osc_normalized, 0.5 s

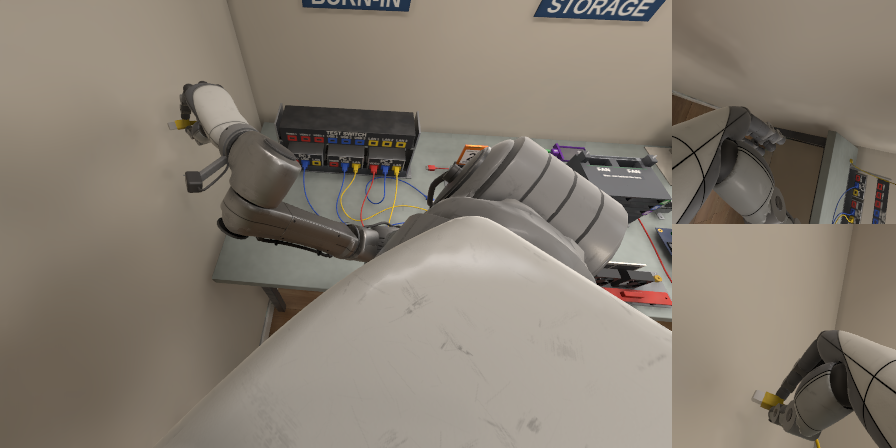R 577 -171 419, 79 14 -60, 61 -36 71, 1, tips 16 38 134, 17 62 135, 7 49 68, -11 46 60. L 206 228 51, 33 -93 15, -67 -11 74, 104, tips 9 10 133, 25 -112 135, 6 -113 135, -11 -113 131. Base. Head -47 59. Camera 99 -48 751, 36 -38 -85, -73 -69 0

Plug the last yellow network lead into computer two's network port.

[0.016, -0.007, 0.508, -0.074, -0.295, -0.302, 1.00, 0.000, 0.000, 0.000, 0.000, 0.000, 0.000, 0.000, 0.000, 0.000, 0.000, 0.000, 0.000, 0.001, 0.002, -0.001, 0.000, 0.000, 0.000, -1.00, 0.000, 0.000, 0.000, 0.000, 0.000, 0.000, 0.000, 0.000, 0.000, 0.000, 0.000, 0.000, 0.000, 0.000, 0.000, 0.000, 0.000]
